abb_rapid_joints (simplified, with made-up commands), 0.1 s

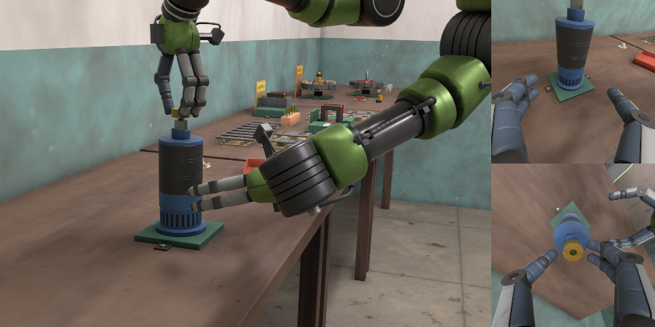R joints -48 32 71 -37 -97 -103, 512 172 226, -4 2 -100, -81 59 5, 44, tips 0 -33 146, 12 28 147, -12 28 146. L joints 44 -14 83 65 -109 -16, 406 228 105, 80 -50 -34, -53 -85 0, 105, tips 0 62 146, 12 -60 147, -12 -60 147. Torso joints 771. Base. Camera 136 1078 357, 27 -94 -23, -96 -28 2
T_ROB_R: MoveAbsJ [-48.2,31.8,71.3,-37.4,-96.9,-102.7], v10, fine, tool0;
T_ROB_R: g_MoveTo 43.8;
T_ROB_R: Set_thumb [0.0,-32.5,146.1];
T_ROB_R: Set_index [11.5,28.4,147.0];
T_ROB_R: Set_middle [-11.5,28.4,146.1];
T_ROB_L: MoveAbsJ [44.0,-13.7,82.8,64.7,-109.0,-15.8], v10, fine, tool0;
T_ROB_L: g_MoveTo 104.7;
T_ROB_L: Set_thumb [0.0,61.8,145.7];
T_ROB_L: Set_index [11.5,-60.0,146.8];
T_ROB_L: Set_middle [-11.5,-60.0,146.8];
Set_torso [770.7];
Set_base [0.0,0.0,0.0];

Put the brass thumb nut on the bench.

T_ROB_R: MoveAbsJ [-48.0,31.8,71.3,-37.4,-96.6,-102.8], v20, fine, tool0;
T_ROB_R: g_MoveTo 40.8;
T_ROB_R: Set_thumb [0.0,-29.9,145.9];
T_ROB_R: Set_index [11.5,28.3,147.0];
T_ROB_R: Set_middle [-11.5,29.2,146.0];
T_ROB_L: MoveAbsJ [43.9,-13.7,82.8,64.8,-108.9,-15.8], v20, fine, tool0;
T_ROB_L: g_MoveTo 104.8;
T_ROB_L: Set_thumb [0.0,61.4,146.1];
T_ROB_L: Set_index [11.5,-60.4,146.8];
T_ROB_L: Set_middle [-11.5,-60.4,146.8];
Set_base [0.0,0.1,0.0];
